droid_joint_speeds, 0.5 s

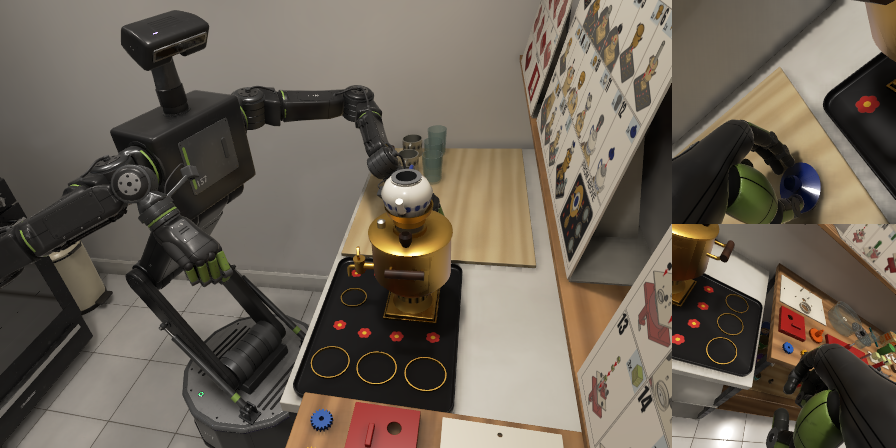R joints 100 81 -77 133 -102 83 -129, 392 -300 257, 0 0 -100, 100 0 0, 8, tips 17 31 106, 18 64 108, 7 43 74, -10 41 66, -22 39 60. L joints 77 50 -92 99 43 -69 79, 557 258 52, -1 0 -100, -95 -32 1, 30, tips 15 -24 125, 24 -69 126, 6 -69 125, -10 -40 66, -21 -39 60. Torso joints 375. Base. Camera 1024 -708 827, -51 65 -56, 83 55 -12

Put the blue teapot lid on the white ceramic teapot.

[0.00, 0.00, 0.00, 0.00, 0.00, 0.00, 0.00, 0.92, 0.000, 0.000, 0.000, 0.000, 0.000, 0.000, 0.000, 0.000, 0.000, 0.000, 0.000, 0.000, 0.000, 0.000, 0.000, -0.02, 0.00, 0.00, -0.01, -0.02, 0.02, 0.01, 0.77, 0.000, -0.012, 0.000, 0.000, 0.012, 0.000, 0.000, 0.009, 0.001, 0.000, 0.000, 0.000, 0.000, 0.000, 0.000, 0.000, 0.000, 0.000, 0.000]
